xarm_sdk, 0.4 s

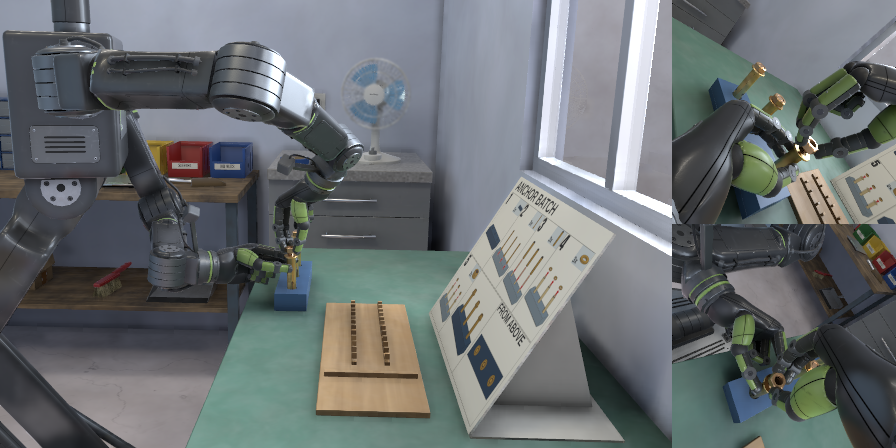R 400 -131 119, -3 0 -100, -46 89 1, 11, tips 15 33 124, 23 61 125, 5 56 124, -10 43 56, -22 42 51. L 393 -127 80, 89 -44 -14, -44 -90 0, 12, tips 15 -32 124, 24 -59 126, 6 -59 125, -10 -43 56, -22 -42 51. Base. Camera 186 -1312 441, 24 94 -23, 97 -24 2
right.set_servo_cartesian([399.7, -131.0, 119.3, 179.3, -1.6, -152.5])
right.set_gripper_position(97)
right.move_thumb(15.3, 32.5, 123.6)
right.move_index(23.2, 60.6, 125.5)
right.move_middle(5.5, 56.2, 124.3)
right.move_ring(-9.9, 43.0, 56.1)
right.move_little(-21.9, 42.2, 50.7)
left.set_servo_cartesian([393.4, -127.4, 79.9, -178.7, -82.0, -27.4])
left.set_gripper_position(105)
left.move_thumb(15.0, -32.1, 123.7)
left.move_index(23.7, -58.5, 125.9)
left.move_middle(6.4, -59.4, 125.4)
left.move_ring(-10.1, -43.0, 55.7)
left.move_little(-21.8, -41.5, 50.8)
base.move(0.0, 0.0, 0.0)

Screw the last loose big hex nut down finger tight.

right.set_servo_cartesian([399.0, -130.7, 121.6, 179.3, -1.2, -146.0])
right.set_gripper_position(168)
right.move_thumb(15.0, 27.8, 124.1)
right.move_index(22.7, 65.4, 125.6)
right.move_middle(5.5, 60.8, 124.3)
right.move_ring(-10.1, 42.8, 56.0)
right.move_little(-21.5, 42.2, 50.6)
left.set_servo_cartesian([393.8, -127.2, 78.5, -178.0, -81.8, -28.1])
left.set_gripper_position(0)
left.move_thumb(14.6, -48.4, 118.1)
left.move_index(21.8, -48.1, 122.3)
left.move_middle(5.6, -51.6, 121.9)
left.move_ring(-10.2, -43.3, 55.5)
left.move_little(-21.2, -41.1, 51.7)
base.move(0.1, 0.0, 0.0)
